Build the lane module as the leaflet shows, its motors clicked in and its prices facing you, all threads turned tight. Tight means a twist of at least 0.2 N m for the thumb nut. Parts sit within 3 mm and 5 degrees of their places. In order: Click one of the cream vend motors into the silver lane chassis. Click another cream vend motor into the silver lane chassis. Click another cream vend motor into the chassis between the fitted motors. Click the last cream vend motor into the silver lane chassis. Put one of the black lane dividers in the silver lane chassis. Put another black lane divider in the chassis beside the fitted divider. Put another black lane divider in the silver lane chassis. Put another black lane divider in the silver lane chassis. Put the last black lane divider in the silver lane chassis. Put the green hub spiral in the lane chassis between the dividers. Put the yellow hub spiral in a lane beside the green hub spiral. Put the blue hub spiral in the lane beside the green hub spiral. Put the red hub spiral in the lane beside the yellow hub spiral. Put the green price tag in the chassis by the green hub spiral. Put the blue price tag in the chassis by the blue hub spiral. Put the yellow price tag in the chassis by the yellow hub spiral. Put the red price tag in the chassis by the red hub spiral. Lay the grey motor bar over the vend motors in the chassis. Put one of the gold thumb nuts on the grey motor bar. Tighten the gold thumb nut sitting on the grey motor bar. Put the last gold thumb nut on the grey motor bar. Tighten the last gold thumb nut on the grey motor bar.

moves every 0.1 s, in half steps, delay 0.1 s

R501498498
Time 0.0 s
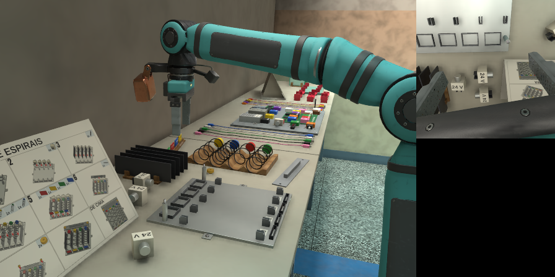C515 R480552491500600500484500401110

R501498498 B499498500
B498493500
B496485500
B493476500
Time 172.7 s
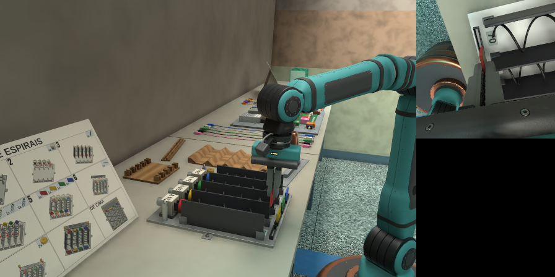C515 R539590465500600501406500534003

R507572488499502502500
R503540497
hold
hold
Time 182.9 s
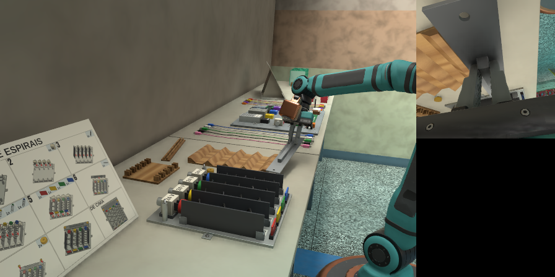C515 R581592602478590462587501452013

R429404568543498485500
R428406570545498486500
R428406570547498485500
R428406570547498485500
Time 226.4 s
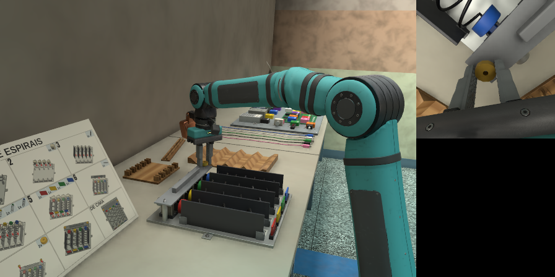C515 R496598548500600500413500451026

R501498498500640500500
R501498498500638500500
R501498498500638500500
R501498498500638500500
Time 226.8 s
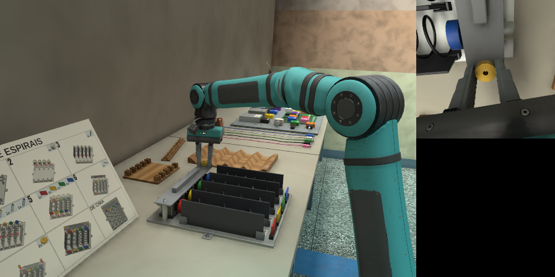C515 R496598548500600500405500532026

R501498498500640500500
R501498498500638500500
R501498498500638500500
R501498498500638500500
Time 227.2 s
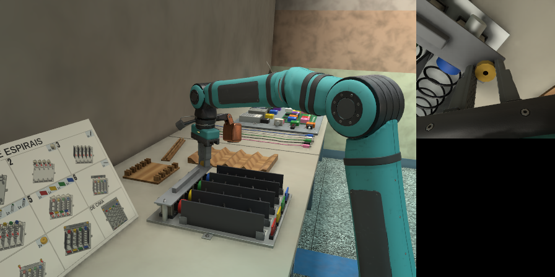C515 R496598548500600500460500592026

R501498498500640500500
R501498498500640500500
R501498498500632500500
R501498498500592500500
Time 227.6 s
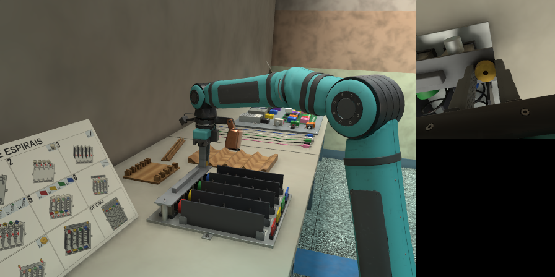C515 R496598548500600500541500591026

hold
R501498498500514500500
hold
hold
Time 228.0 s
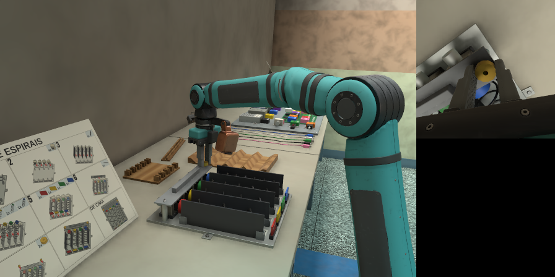C515 R496598548500600500567500574026

R501498498500498500510
R501498498500498500508
hold
hold
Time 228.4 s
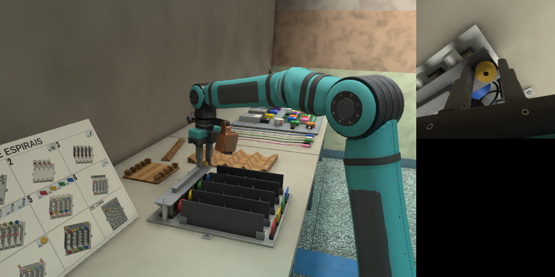C515 R495598548500600500567500575034

R503496497500492500500
R503496497500454500500
R502496496500410500500
R501496498500376500500
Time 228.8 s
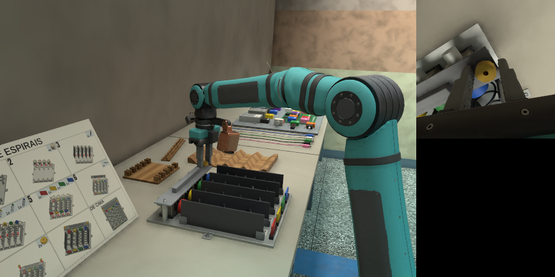C515 R496598548500600500556500583034

R501496498500364500500
R503498499500362500500
R503498497500362500500
R502498496500362500500
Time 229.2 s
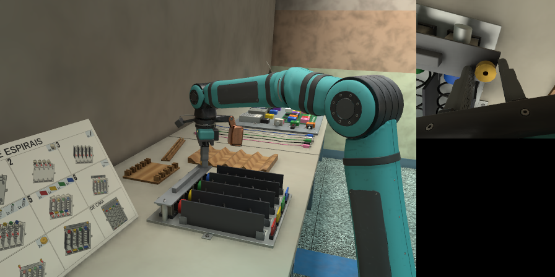C515 R496598548500600499479501598034

R501496498502360501500
R501496498502360501500
R503496499502362501500
R503496497500362500500
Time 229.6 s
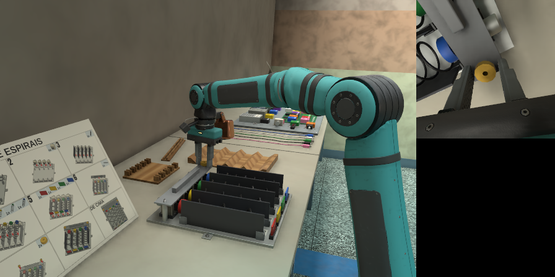C515 R496598548500600500413500550034

R501496498500362500500
R501498498500362500500
R501498498499362502500
R503498497499362502500
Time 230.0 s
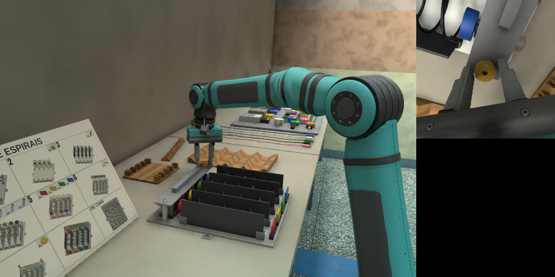C515 R495598548501600500405501469034

R503496499499362502500
R503496499500362500500
R501496498500362500500
R501498498500362500500
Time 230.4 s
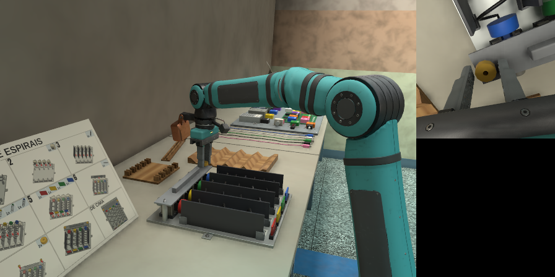C515 R496598548500600500459500409034

R502496496499362502500
R501496498499362502500
R503496499500362500500
R503498499500360500500
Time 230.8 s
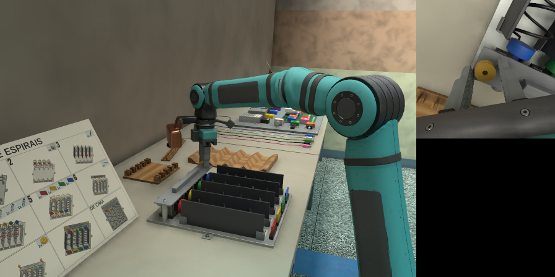C515 R496598548500600500539500408034

R501498498500360500500
R502498496500362500500
R501496498500370500500
R501496498500408500500
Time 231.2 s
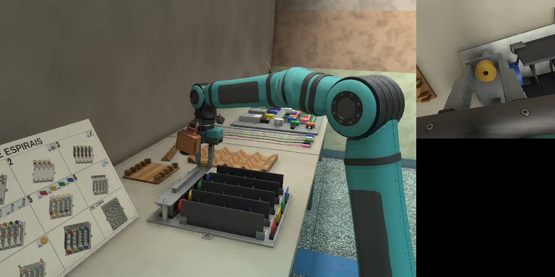C515 R496598548500600500595500468034

R501496498500452500477
hold
hold
hold
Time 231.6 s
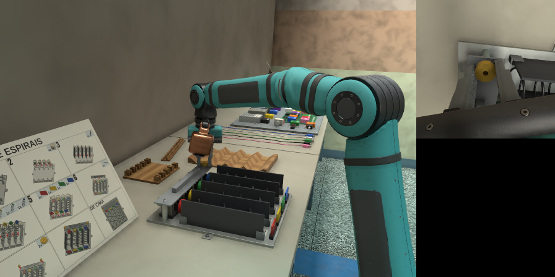C515 R496598548500600500600500498025

R502498496500508500490
R501498498500548500490
R501498498500592500490
R501498498500626500500
R501498498500636500500
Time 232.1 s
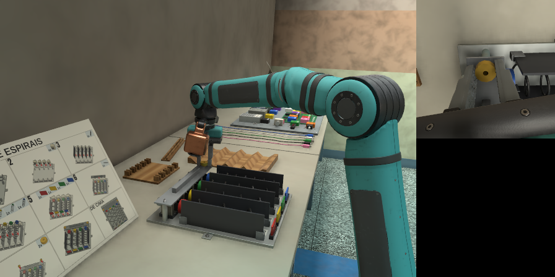C515 R496598548500600500599500484025

R501498498500640500500
R501498498500640500500
R501498498500640500500
R501498498500638500500
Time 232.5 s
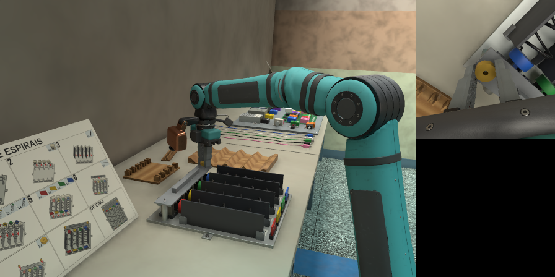C515 R496598548500600500548500412025

R501498498500640500500
R501498498500640500500
R501498498500640500500
R501498498500640500500
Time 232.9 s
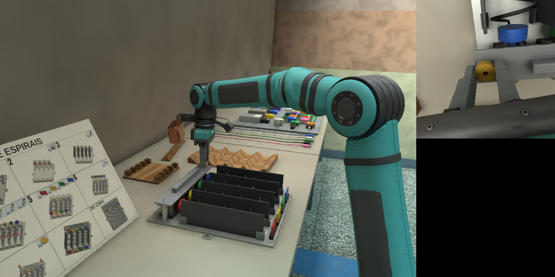C515 R496598548500600500467500406025

R501498498500640500500
R501498498500640500500
R501498498500638500500
R501498498500638500500
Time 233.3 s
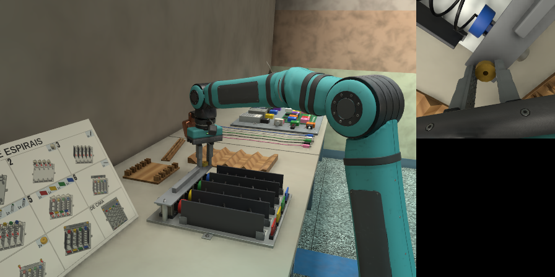C515 R496598548500600500408500461025

R501498498500640500500
R501498498500640500500
R501498498500640500500
R501498498500638500500
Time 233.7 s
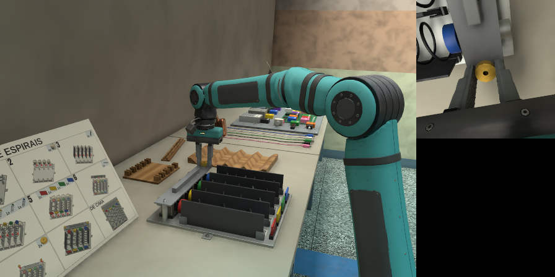C515 R496598548500600500409500542025

R501498498500638500500
R501498498500638500500
R501498498500638500500
R501498498500638500500
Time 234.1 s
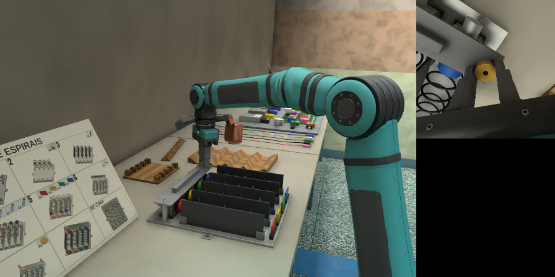C515 R496598548500600500470500595025

R501498498500638500500
R502498496500632500500
R502498496500592500500
R502498496500548500500
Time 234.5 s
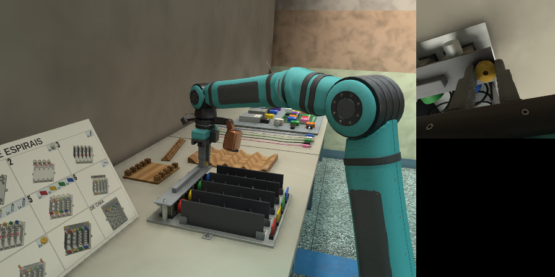C515 R496598548500600500550500587025

hold
hold
hold
R502498496500500500510
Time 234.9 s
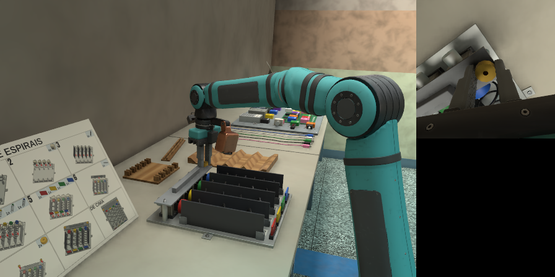C515 R496598548500600500567500574025

R502498496500500500509
hold
hold
R503496499500492500500
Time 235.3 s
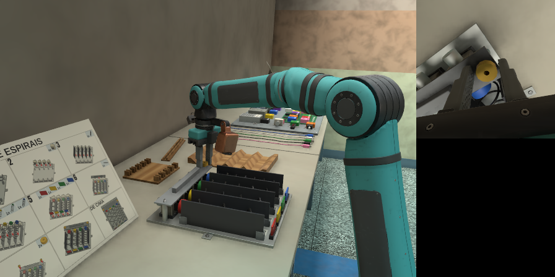C515 R496598547500600500567500574034

R503496499500452500500
R503496499500408500500
R501496498500374500500
R501498498500364500500
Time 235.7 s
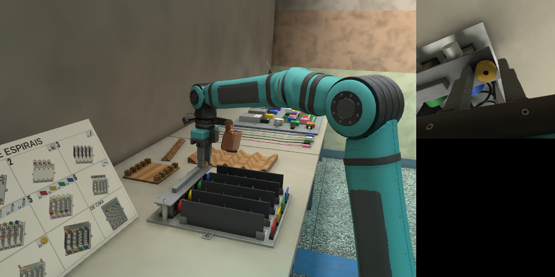C515 R496598548500600500540500592034

R501498498500362500500
R501498498500362500500
R503496499500362500500
R502496496502362501500
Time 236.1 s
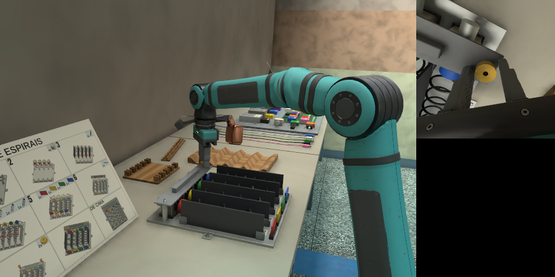C515 R496598548500600499459501591034

R503496497502362501500
R502496496502362501500
R503496499500362500500
R501498498500362500500
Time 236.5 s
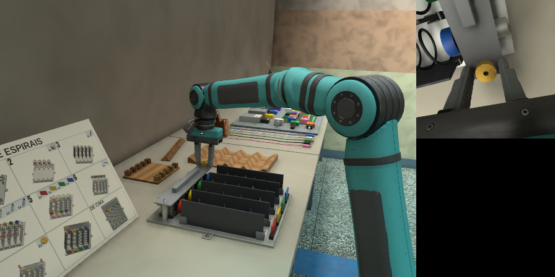C515 R496598548501600500405500531034

R503498499500362500500
R501498498499360502500
R503496499499360502500
R501496498499362502500
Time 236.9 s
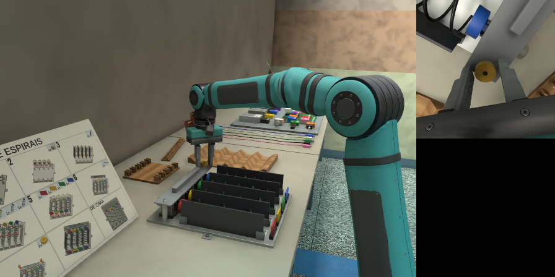C515 R496598548500600500413500450034

R503496499500362500500
R502496496500362500500
R501498498500362500500
R501498498499362502500
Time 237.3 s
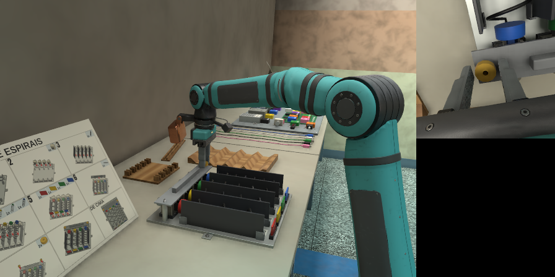C515 R496598548500600500468500405034

R503498499499362502500
R503496499500362500500
R502496496500362500500
R501496498500362500500
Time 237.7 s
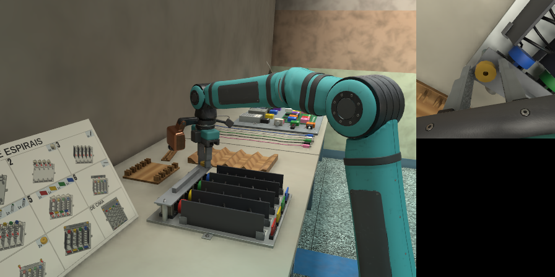C515 R496598548500600500558500418034

R501498498500362500500
R503498499500368500500
R502496496500408500500
R502496496500452500477
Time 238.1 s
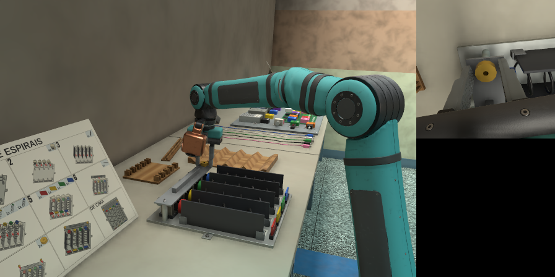C515 R496598548500600500599500486034

R501496498
hold
hold
R501498498500508500490
R501498498500546500490
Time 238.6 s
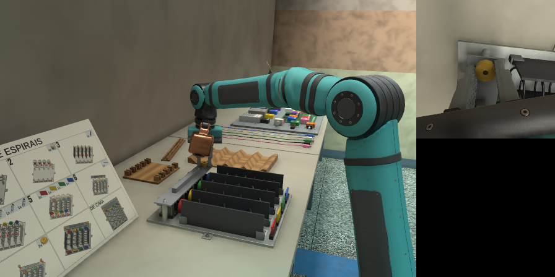C515 R496598547500600500600500498025

R501498498500588500490
R501498498500620500500
R501498498500630500500
R501498498500632500500
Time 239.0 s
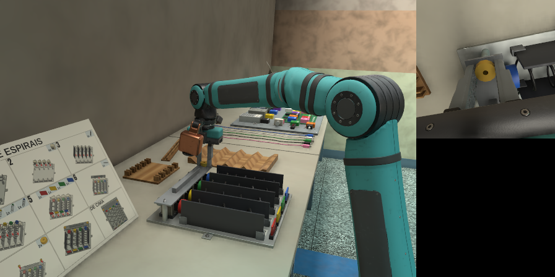C515 R496598548500600500591500458025

R503498499500632500500
R503498499500632500500
R503498499502632501500
R501498498502632501500
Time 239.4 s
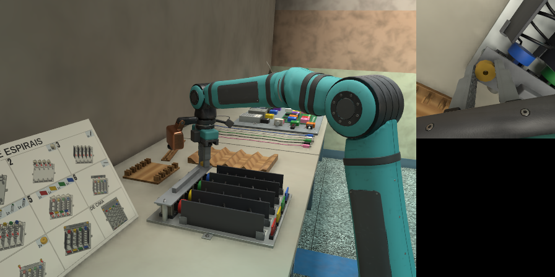C515 R496598548500600499534500406024

R501498498502632501500
R501498498501634498500
R502498496501634498500
R502498496501632498500
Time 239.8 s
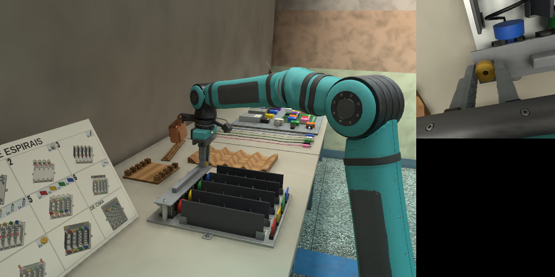C515 R496598548500600500456500410024

R502498496502632501500
R502498496500632500500
R502498496501632498500
R502498496501632498500
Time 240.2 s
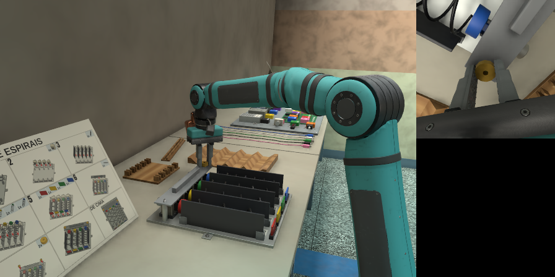C515 R496598548500600500405500469024

R502498496501632498500
R502498496500634500500
R502498496500632500500
R502498496500632500500
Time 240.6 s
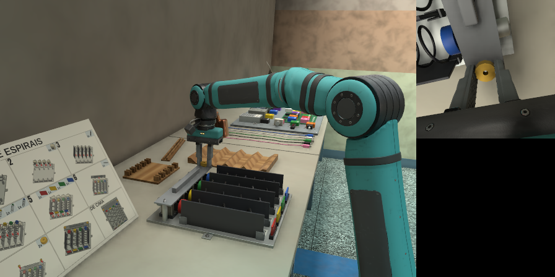C515 R496598548500600500411500546024

R502498496498624499500
R502498496498590499500
hold
hold
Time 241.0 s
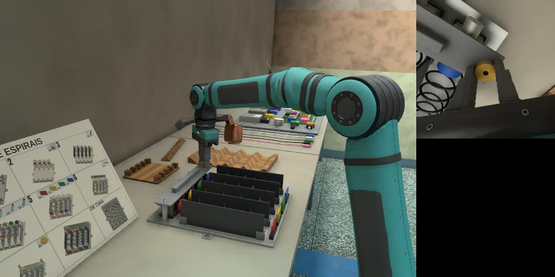C515 R496598548500600500464500593024

R501498498500506500500
hold
hold
R503498497500504500510
hold
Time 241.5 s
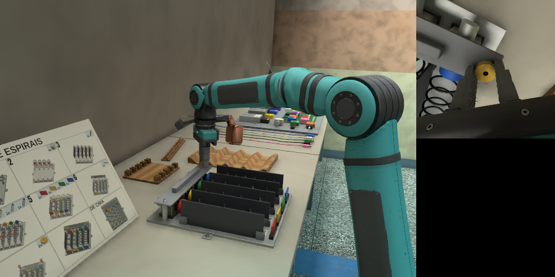C515 R496598548500600500469500595024

hold
R501496498
R499492497500500500500
R491468496500496500500
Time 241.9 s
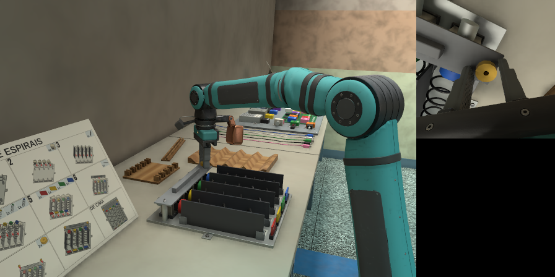C515 R496598548500600500471500596034

R477446493500492500500
R441444485500484500500
R406460477500476500500
R378486470500468500500
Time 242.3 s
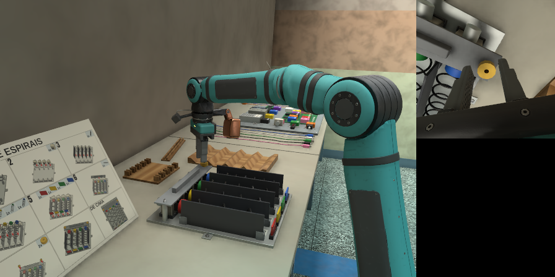C515 R492592547500600500467500594034

R370502469500464500500
R371510467499460502500
R370514469499458502518
R371516467499458502500
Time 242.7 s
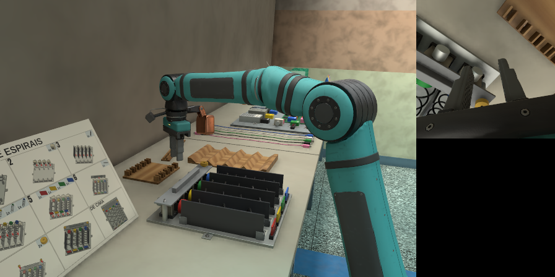C515 R470591542501600500448501586034

R370516469501458503500
R373518468501458503500
R373516468499458502500
R373516468500458500500
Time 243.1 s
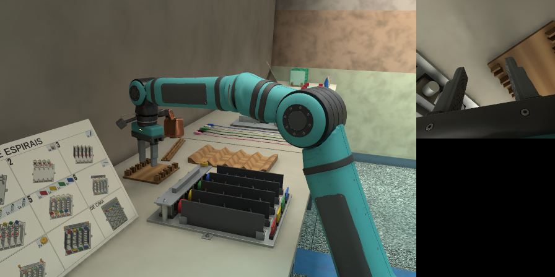C515 R447594537501600500428500569052

R370516469500460500500
R370518469499462502500
R377520469499466502500
R395526472499472502500
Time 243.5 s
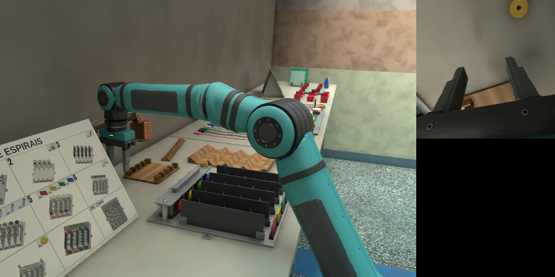C515 R425598533501600500413501550052

R418530478501480503500
R453522487501488503500
R479508494
hold
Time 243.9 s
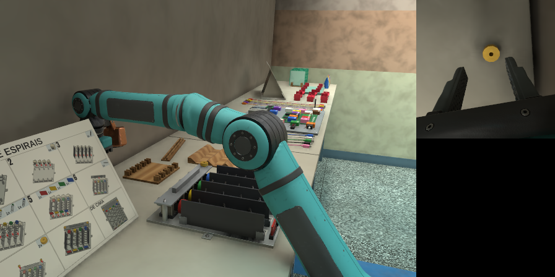C515 R409603529500600500407500537052

R501496498500500500500
hold
hold
R503516497
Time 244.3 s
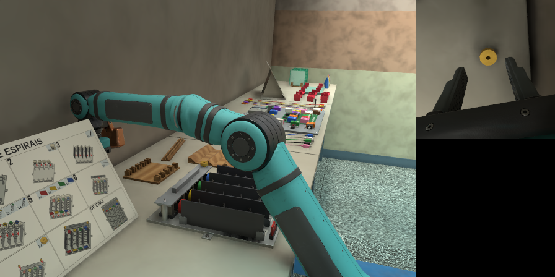C515 R408603529500600500407500536052

R503532497
R503544497
R503542497
R503536497
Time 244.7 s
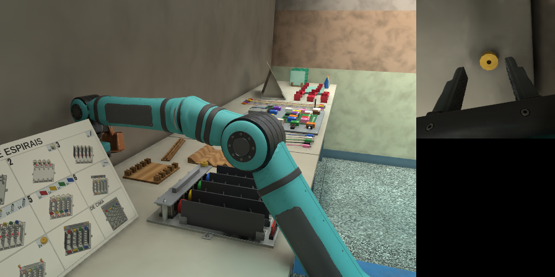C515 R408608529500600500407500536052

R503530497
hold
R501506498
hold
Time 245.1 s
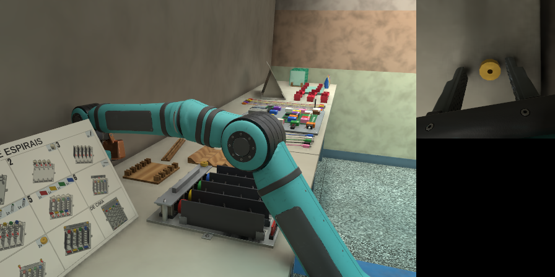C515 R408614529500600500407500536052

hold
R501496498500500500460
R503496499500500500460
R503496499500500500469
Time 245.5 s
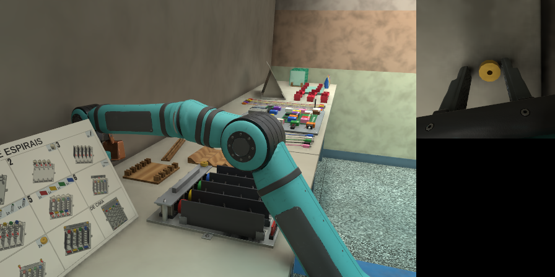C515 R408614529500600500407500536031

hold
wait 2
R502480496
R502448496
R503410497500498500500
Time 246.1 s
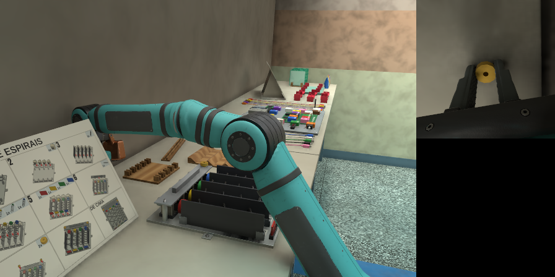C515 R408614529501600500407501536024

R506382496500494500500
R510368496500490500500
R516362493500486500500
R523362490500474500500
